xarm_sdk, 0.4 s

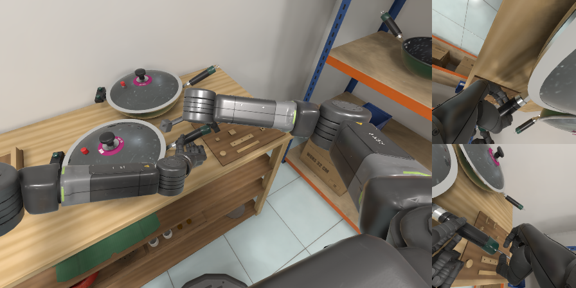R 514 -214 151, -2 -41 -91, 99 -16 5, 6, tips 17 32 107, 18 62 108, 6 43 74, -10 40 66, -21 39 59. L 520 -111 105, 97 -25 -2, 13 44 89, 24, tips 15 -27 124, 24 -66 125, 7 -65 125, -10 -43 55, -22 -42 51. Base. Head -22 50. Camera 65 -31 633, 59 -24 -77, -38 -93 0
right.set_servo_cartesian([514.1, -214.2, 151.0, 177.0, 23.9, 79.6])
right.set_gripper_position(51)
right.move_thumb(17.5, 31.9, 106.6)
right.move_index(18.3, 61.9, 108.2)
right.move_middle(6.2, 43.4, 74.3)
right.move_ring(-9.6, 40.2, 65.5)
right.move_little(-21.5, 39.3, 59.0)
left.set_servo_cartesian([520.4, -111.4, 105.3, 91.5, 27.4, 76.4])
left.set_gripper_position(211)
left.move_thumb(15.0, -26.8, 124.1)
left.move_index(23.7, -66.0, 125.5)
left.move_middle(6.9, -65.2, 125.4)
left.move_ring(-10.0, -43.1, 55.5)
left.move_little(-21.9, -41.9, 50.9)
base.move(0.0, 0.0, 0.0)
head.move(-22.0, 49.9)

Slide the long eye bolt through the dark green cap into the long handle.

right.set_servo_cartesian([513.8, -208.6, 187.8, 177.6, 22.7, 77.6])
right.set_gripper_position(50)
right.move_thumb(17.5, 32.0, 106.7)
right.move_index(18.4, 61.9, 108.1)
right.move_middle(6.2, 43.6, 74.1)
right.move_ring(-9.6, 40.2, 65.7)
right.move_little(-21.3, 39.4, 59.1)
left.set_servo_cartesian([520.5, -111.1, 105.4, 91.5, 27.6, 76.4])
left.set_gripper_position(81)
left.move_thumb(17.5, -42.8, 119.5)
left.move_index(23.4, -60.5, 124.0)
left.move_middle(5.9, -54.7, 121.3)
left.move_ring(-10.3, -42.6, 55.6)
left.move_little(-21.5, -41.9, 50.9)
base.move(0.0, 0.1, 0.0)
